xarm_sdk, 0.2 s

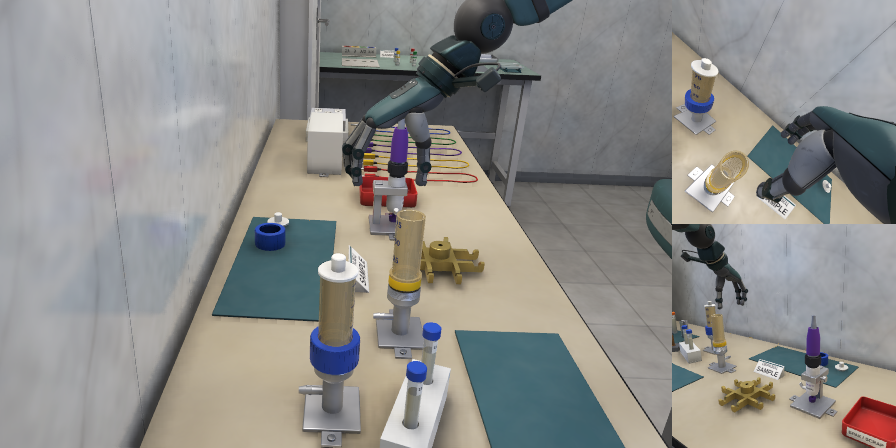R 597 151 238, -2 7 -100, 99 15 -1, 75, tips 15 2 125, 21 92 126, 4 91 125. Base. Camera 591 935 514, 9 -91 -41, -99 -12 4
arm.set_servo_cartesian([597.2, 150.6, 237.7, -179.7, -3.8, 98.6])
arm.set_gripper_position(661)
arm.move_thumb(15.0, 1.8, 124.5)
arm.move_index(21.3, 91.8, 125.5)
arm.move_middle(3.8, 91.2, 125.1)
base.move(0.0, 0.0, 0.0)

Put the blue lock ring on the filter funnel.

arm.set_servo_cartesian([616.9, 124.0, 229.7, -180.0, -7.8, 90.1])
arm.set_gripper_position(663)
arm.move_thumb(15.1, 1.7, 124.5)
arm.move_index(21.2, 92.2, 125.4)
arm.move_middle(3.8, 91.5, 125.1)
base.move(0.1, 0.0, 0.0)
